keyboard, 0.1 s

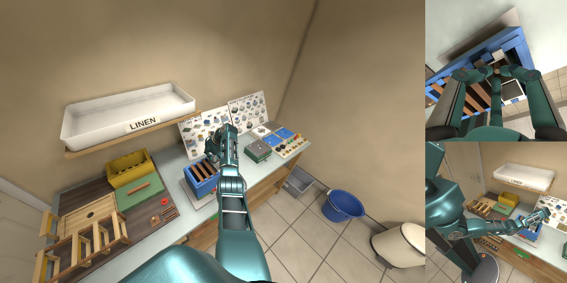R 6 622 540, -1 100 3, 91 2 -41, 15, tips 0 -15 153, 14 8 151, -13 8 151. Base. Head 55 42. Camera 1641, 0 67 74, 100 0 0

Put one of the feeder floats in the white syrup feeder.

> r8 z10 thumb 0 -2 -1 index 2 1 0 middle -2 1 1
